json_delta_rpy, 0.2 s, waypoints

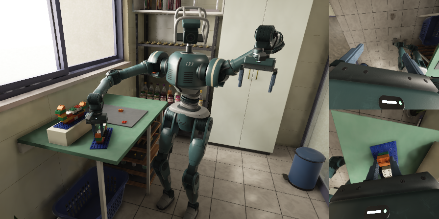R 569 -254 86, -1 0 -100, 63 -78 -1, 30. L 332 479 451, 0 0 -100, 0 -100 0, 110. Base. Camera 1264 641 679, -78 -51 -37, -56 83 4

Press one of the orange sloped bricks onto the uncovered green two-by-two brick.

{"right": {"position": {"x": -2.8, "y": 0.0, "z": -10.9}, "rotation": {"roll": 0.0, "pitch": -0.4, "yaw": 0.1}, "grip": 0.18}, "left": {"position": {"x": 0.1, "y": 0.0, "z": -0.5}}, "base": {"forward": 0.1, "left": 0.7, "turn_left": 0.0}}
